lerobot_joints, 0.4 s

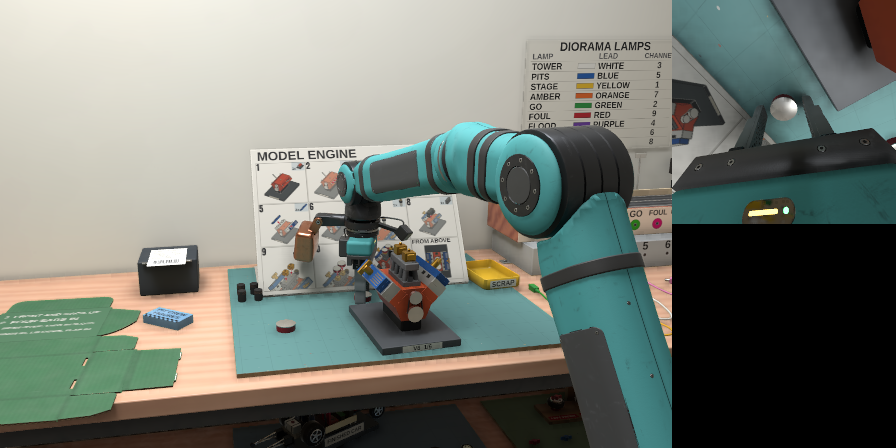R joints -31 24 80 0 75 -59, 776 426 23, 0 0 -100, -100 1 0, 50. Camera -433 289 473, 96 15 -24, 15 -99 -1
{"j1.pos": -30.8, "j2.pos": 24.3, "j3.pos": 80.0, "j4.pos": 0.1, "j5.pos": 75.4, "j6.pos": -58.6, "grip.pos": 46}

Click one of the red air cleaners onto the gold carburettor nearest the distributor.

{"j1.pos": -30.7, "j2.pos": 24.4, "j3.pos": 79.9, "j4.pos": 0.1, "j5.pos": 75.4, "j6.pos": -58.6, "grip.pos": 23}
